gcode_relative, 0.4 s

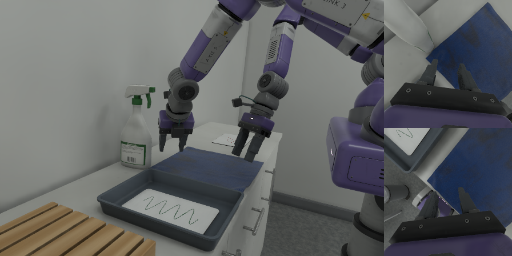R 374 15 92, 22 32 -92, 79 -62 -3, 50. L 583 79 94, 30 -37 -88, -78 -62 -1, 50. Camera 214 767 338, 39 -89 -23, -91 -42 7

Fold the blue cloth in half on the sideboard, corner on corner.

T1 G91 G1 X43.5 Y-90.2 Z0.2 A1.5 B-1.2 C14.6 S50.0
T2 G91 G1 X-34.2 Y11.8 Z0.1 A0.2 B0.2 C-14.7 S50.2
